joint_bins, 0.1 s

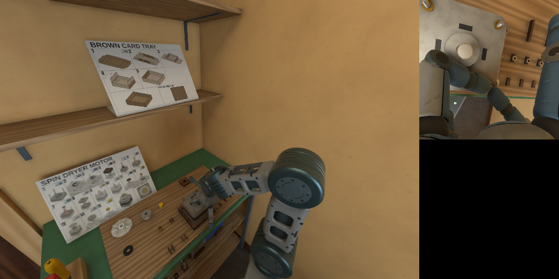R joints 53 -86 -6 139 18 27 123, 477 -44 100, 39 -8 -92, -20 -98 0, 2, tips 0 -10 128, 109 0 150, 0 10 128, -109 0 150. Torso joints 583. Base. Camera 23 129 730, 80 -33 -50, -38 -93 0

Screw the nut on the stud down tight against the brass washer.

127 128 129 128 129 128 130 0 128 128 128 127 128 128 128 127 127 129 128 128 128 128 128 128
